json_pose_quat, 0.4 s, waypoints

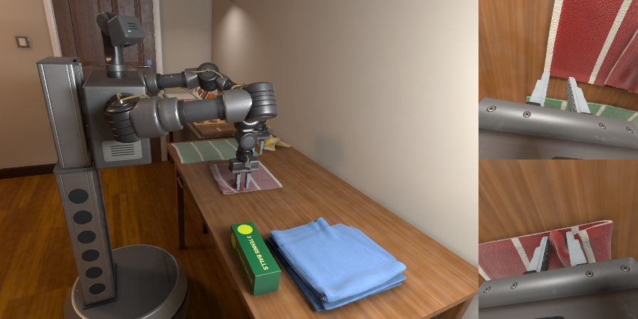R 483 -175 784, 0 0 -100, -100 3 0, 28. L 650 51 826, 0 0 -100, -100 5 0, 30. Base. Camera 64 -1092 1353, 36 84 -41, 93 -37 6
{"right": {"position": [0.483, -0.175, 0.784], "rotation": [0.001, 0.698, -0.716, -0.001], "gripper": 0.028}, "left": {"position": [0.650, 0.051, 0.826], "rotation": [0.000, 0.689, -0.724, 0.001], "gripper": 0.030}, "base": [0.000, 0.000, 0.000]}

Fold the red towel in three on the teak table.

{"right": {"position": [0.483, -0.175, 0.782], "rotation": [0.001, 0.699, -0.715, -0.001]}, "left": {"rotation": [-0.001, 0.689, -0.724, 0.001]}}
